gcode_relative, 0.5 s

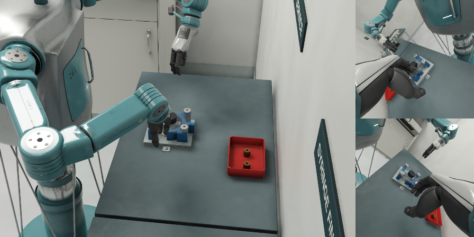R 419 -199 152, 0 1 -100, 18 98 1, 41, tips 15 19 124, 24 75 125, 7 75 125. L 434 165 160, 1 1 -100, 22 98 1, 42, tips 16 -18 125, 24 -75 125, 6 -75 126. Base. Camera 600 -1296 1062, -9 79 -61, 99 12 0

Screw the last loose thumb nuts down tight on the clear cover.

T1 G91 G1 X0.0 Y0.0 Z0.0 A0.0 B0.0 C0.0 S41.6
T2 G91 G1 X-10.5 Y32.2 Z-7.0 A-0.5 B0.0 C19.2 S41.4
